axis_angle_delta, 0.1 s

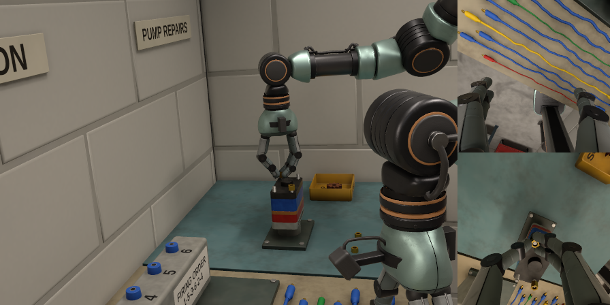R 483 -486 141, 0 0 -100, -100 0 0, 1, tips 0 -11 145, 12 7 146, -12 7 146. L 545 237 162, 0 0 -100, 0 -100 0, 126, tips 0 75 145, 12 -74 147, -12 -74 147. Base. Camera 789 687 521, -15 -95 -26, -98 18 -8

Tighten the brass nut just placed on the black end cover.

right position: -0.1 0.0 0.1; rotation: 0.03 0.04 1.00 1.1; thumb: 0.0 0.0 0.0; index: 0.0 0.0 0.0; middle: 0.0 0.0 0.0
left position: 0.0 0.0 0.0
base: 0.0 0.0 0.0
